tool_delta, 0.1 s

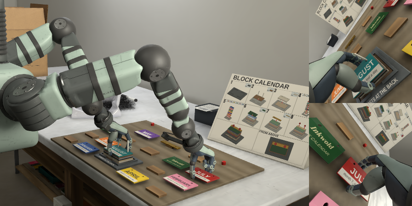R 169 542 1234, 1 100 1, 79 -1 61, 54, tips 12 5 104, 20 72 105, 6 72 105, -8 34 50. L -106 519 1350, 1 100 1, -79 1 -61, 57, tips 13 -4 104, 20 -74 105, 6 -74 105, -8 -35 49. Base. Camera 566, 1 25 97, 100 -4 0

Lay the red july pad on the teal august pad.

R500500500500500500485t500508500i500495500m500496500r500500499 L500500500500500500506t500504500i500496500m500496500r500500501 B500500500
